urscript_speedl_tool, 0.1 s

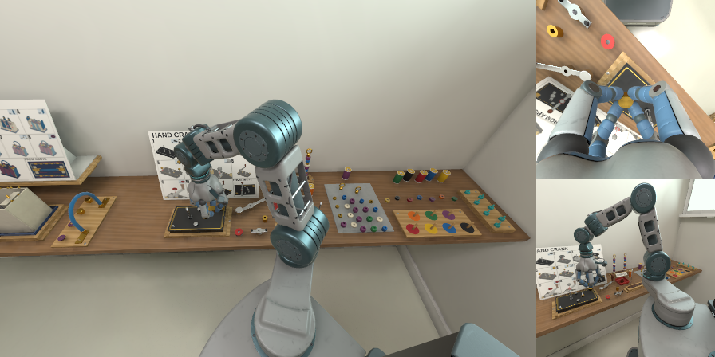R -203 622 471, 2 100 1, -100 2 2, 18, tips 0 -18 156, 18 0 157, 0 18 156, -18 0 156. Base. Head -43 45. Camera 741, 0 71 71, 100 0 0

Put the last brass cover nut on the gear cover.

speedl(in_tool([-0.014, 0.115, -0.007, 0.02, -0.02, -1.87]), a=5)
rq_move(251)
set_thumb([0.000, 0.000, 0.000])
set_index([0.000, 0.000, 0.000])
set_middle([0.000, 0.000, 0.000])
set_ring([0.000, 0.000, 0.000])
set_base([0.000, 0.000, 0.00])
set_head([0.00, 0.00])
